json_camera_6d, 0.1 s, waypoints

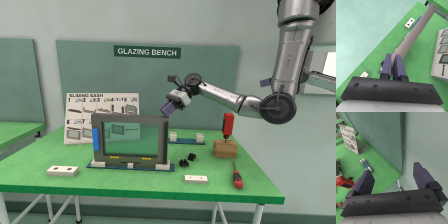R 575 -174 1056, -77 16 61, 59 -19 79, 94. L -12 -3 726, -71 67 -21, -48 -25 84, 9. Base. Camera 455, 4 -96 -26
{"right": {"position": [0.575, -0.174, 1.056], "rotation": [-0.241, -0.969, -0.057, 0.587, -0.193, 0.787], "gripper": 0.094}, "left": {"position": [-0.012, -0.003, 0.726], "rotation": [-0.510, -0.702, -0.497, -0.479, -0.248, 0.842], "gripper": 0.009}, "base": [0.000, 0.000, 0.000]}

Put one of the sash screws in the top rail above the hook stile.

{"right": {"position": [0.575, -0.173, 1.056], "rotation": [-0.246, -0.968, -0.052, 0.588, -0.192, 0.786], "gripper": 0.094}, "left": {"position": [-0.012, -0.004, 0.726], "rotation": [-0.510, -0.702, -0.497, -0.478, -0.249, 0.842], "gripper": 0.016}, "base": [0.000, 0.000, 0.000]}
